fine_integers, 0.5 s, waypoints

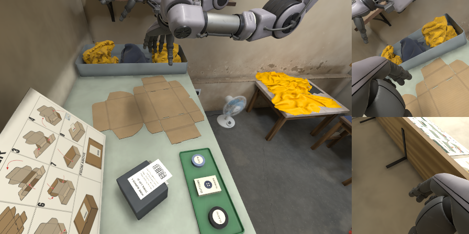R 644 -214 391, 79 -3 -61, 54 50 67, 96, tips 15 -12 123, 26 105 124, 5 106 125, -16 106 122, -40 102 103. L 497 36 295, 0 0 -100, -14 99 0, 96, tips 15 12 123, 26 -105 124, 5 -106 125, -16 -106 122, -40 -102 103. Base. Camera 669 618 566, -28 -66 -70, -94 33 7
64427,-21433,39076,11599,19684,5282,9600,1506,-1209,12305,2592,10547,12442,500,10637,12531,-1611,10623,12173,-3973,10205,10317,49658,3597,29485,-2189,31331,-38,9600,1507,1203,12308,2592,-10548,12442,500,-10625,12528,-1612,-10634,12168,-3973,-10206,10316,0,0,0

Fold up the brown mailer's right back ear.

62718,-16397,34446,8305,25725,4604,9600,1499,-1201,12307,2591,10539,12445,500,10631,12533,-1610,10615,12175,-3972,10200,10320,49693,3590,29514,-2190,31338,-59,9600,1500,1194,12310,2592,-10540,12445,500,-10616,12531,-1611,-10633,12168,-3972,-10201,10319,3,-9,0
